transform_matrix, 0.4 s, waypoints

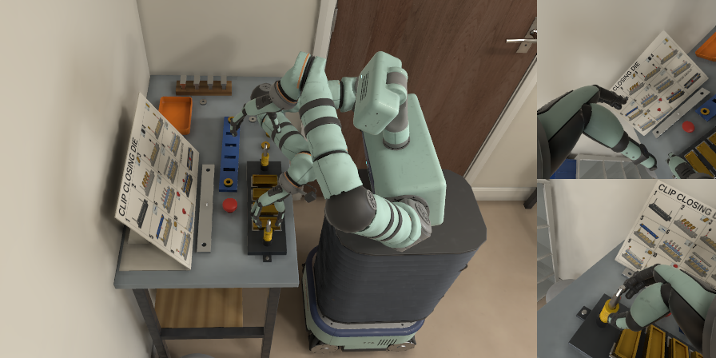R 426 125 105, 0 37 -93, 100 -1 0, 34, tips 13 16 105, 20 63 105, 5 63 105. L 465 54 391, 0 0 -100, -100 0 0, 81, tips 13 10 103, 18 -89 104, 3 -90 105. Base. Camera 511 822 1195, -7 -61 -79, -100 4 5
right matrix: 0.005 1.000 0.004 0.426 0.931 -0.006 0.365 0.125 0.365 0.002 -0.931 0.105; gripper: 0.034; thumb: 0.013 0.016 0.105; index: 0.020 0.063 0.105; middle: 0.005 0.063 0.105
left matrix: 0.001 -1.000 -0.002 0.465 -1.000 -0.001 0.000 0.054 0.000 0.002 -1.000 0.391; gripper: 0.081; thumb: 0.013 0.010 0.103; index: 0.018 -0.089 0.104; middle: 0.003 -0.090 0.105
base: 0.000 0.000 0.000

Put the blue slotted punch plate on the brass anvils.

right matrix: 0.005 1.000 0.004 0.426 0.931 -0.006 0.364 0.125 0.364 0.002 -0.931 0.105; gripper: 0.042; thumb: 0.013 0.005 0.106; index: 0.018 0.076 0.107; middle: 0.004 0.049 0.095
